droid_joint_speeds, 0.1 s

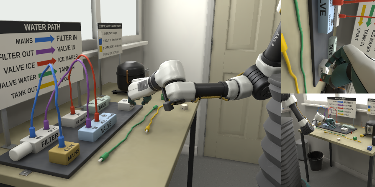R joints -10 30 104 -25 -68 7, 372 -515 68, -14 -76 -64, 99 -16 -4, 9, tips 15 30 125, 16 64 126, 6 44 74, -10 40 66, -21 39 59. Torso joints 419. Base. Camera 547 388 353, -19 -95 -26, -98 20 0

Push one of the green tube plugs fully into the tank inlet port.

[-0.09, 0.25, -0.25, -0.06, -0.33, 0.62, 0.90, 0.000, 0.000, 0.000, 0.000, 0.000, 0.000, 0.000, 0.000, 0.000, 0.000, 0.000, 0.000, 0.000, 0.000, 0.000, 0.000, 0.000, 0.000, 0.00]
